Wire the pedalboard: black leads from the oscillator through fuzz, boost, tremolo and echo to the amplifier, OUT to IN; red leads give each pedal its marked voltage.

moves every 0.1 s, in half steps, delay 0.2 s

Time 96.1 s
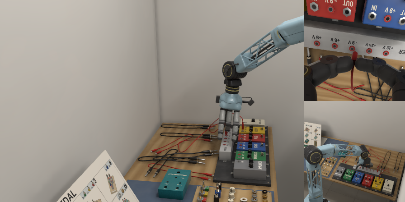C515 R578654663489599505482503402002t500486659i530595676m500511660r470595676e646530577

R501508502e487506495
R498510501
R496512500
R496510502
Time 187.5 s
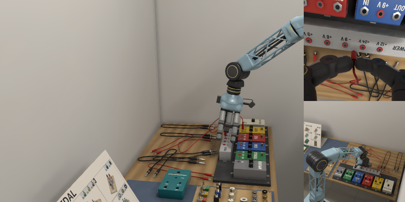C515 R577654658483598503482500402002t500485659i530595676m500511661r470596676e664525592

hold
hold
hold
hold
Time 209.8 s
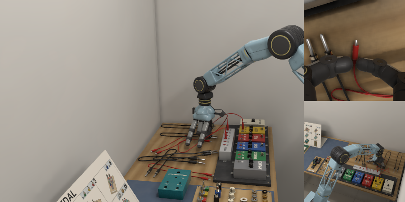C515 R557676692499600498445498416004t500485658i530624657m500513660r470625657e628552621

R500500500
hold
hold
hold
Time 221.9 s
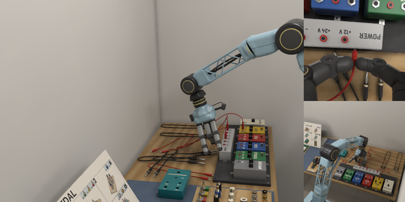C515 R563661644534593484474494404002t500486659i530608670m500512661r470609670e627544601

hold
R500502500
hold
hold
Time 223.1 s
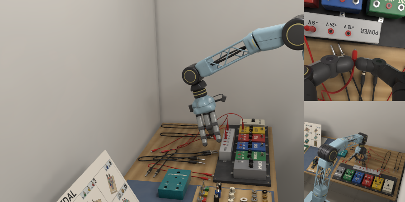C515 R561649646526596489480494402002t500486659i530609669m500512661r470605672e634539599

Rt500517488i500499501m500474482
hold
hold
R527478517503492512500
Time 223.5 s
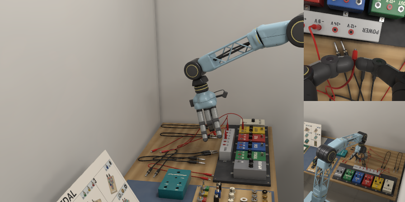C515 R561647646525596490482495402002t500487659i530606671m500512661r470605672e636538599

R555458533507484523500
R580462542507482527500
R586488545506484524500
R588500546505486522500
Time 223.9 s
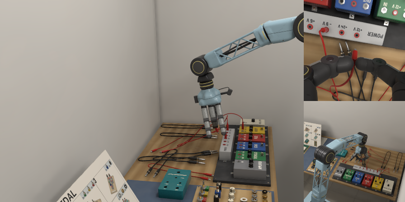C515 R566643650517598494488496401002t500487659i530608670m500512661r470605672e645533597

R593498546505486522500
R592504544503484523500
R585514543502486521500
R561536531502490514500
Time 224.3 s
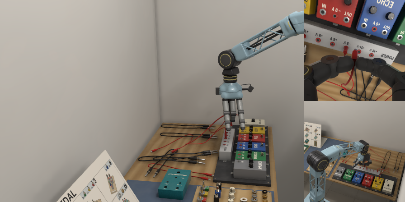C515 R585642660499600498500498400002t500487659i530608670m500512661r470605672e665525592

R533556517500494506500
R512558508501498502500
R503542503
R499522498
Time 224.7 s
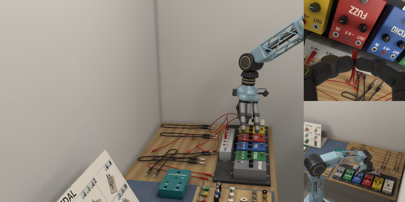C515 R598649666488599498509499400002t500487659i530608670m500512661r470605672e673524592

R499508498
hold
hold
hold
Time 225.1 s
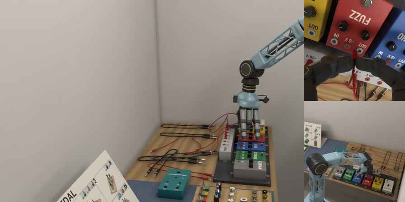C515 R598655666488599499509500400002t500487659i530608670m500512661r470605672e671524594

hold
R500498500
R500496500
hold
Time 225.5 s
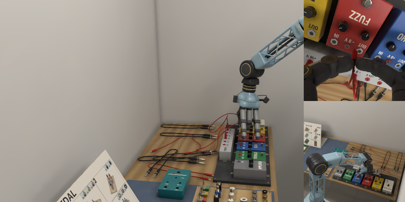C515 R598655666488599499509500400002t500487659i530608670m500512661r470605672e671524594

hold
hold
R501502502
R501502508503500501500
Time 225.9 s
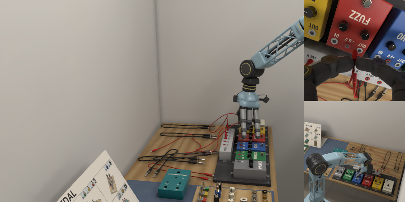C515 R598655666488599499509500400002t500487659i530608670m500512661r470605672e671524594

R500502511503500503500
R502502510503500503500
R502502510503500503500
R502502510503500503500
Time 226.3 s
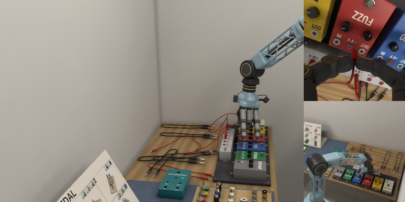C515 R598655668487599500509501400002t500487659i530608670m500512661r470605672e671524594

R502504510503500503500
R500508506
R499510503
R498510501
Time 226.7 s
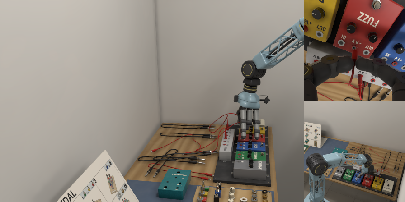C515 R599656670485599503509504400002t500487659i530608670m500512661r470605672e671524594

R496510500
R496508500
R500508500
R500512500501500497500e488502498
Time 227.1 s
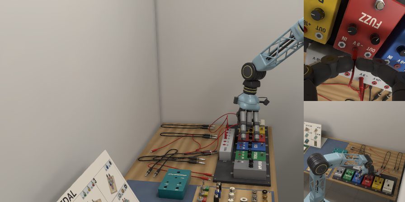C515 R598658670484599503509504400002t500487659i530608670m500512661r470605672e670525595

R500500500500500500500
hold
hold
hold
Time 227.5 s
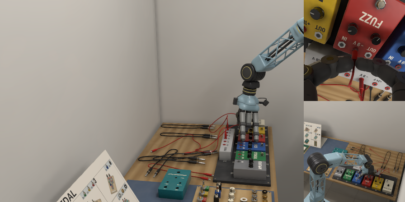C515 R598659670485599503509504400002t500487659i530608670m500512661r470605672e669525595

hold
R500498500
Rt500518487m500473480r500502498
R500502500500500496500t500519486m500472479
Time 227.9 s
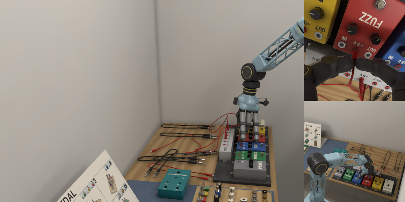C515 R598658670484599503509504400002t500487660i530608670m500512661r470606672e669525595

R500506500500500489500m500471479
R499510498499500481500
R499512498498502479500
R500510500498502486500
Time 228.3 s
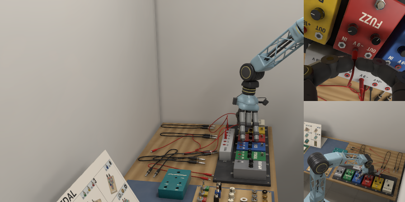C515 R598658670488599503509504400002t500487659i530608670m500512661r470602674e668525595

hold
hold
hold
R502510499t500521485m500469477
